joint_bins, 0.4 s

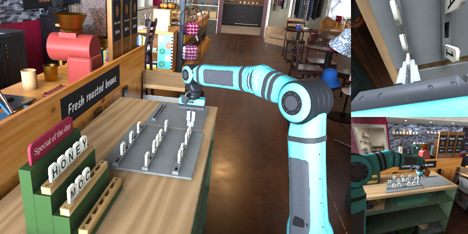R joints 23 8 92 0 80 43, 687 -267 63, 0 1 -100, 91 41 0, 7. Base. Camera -20 912 624, 52 -77 -36, -82 -57 5

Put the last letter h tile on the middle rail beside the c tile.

121 126 103 128 155 135 0 128 128 128
